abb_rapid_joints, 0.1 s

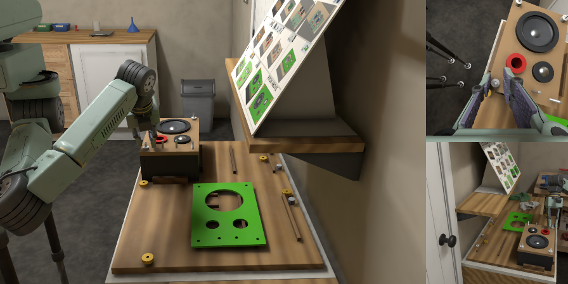R joints 80 79 -60 135 -57 95 -46, 506 13 151, -6 49 -87, 95 29 9, 25. Torso joints 616. Base. Camera 680 -913 590, 2 90 -44, 100 -2 0
MoveAbsJ [79.9,79.5,-59.9,135.2,-56.7,95.2,-46.3], vmax, fine, tool0;
g_MoveTo 24.9;
Set_torso [616.3];
Set_base [0.0,0.0,0.0];

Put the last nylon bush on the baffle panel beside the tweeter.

MoveAbsJ [76.8,84.3,-57.9,133.3,-57.5,93.1,-40.9], vmax, fine, tool0;
Set_base [0.0,-0.2,0.0];
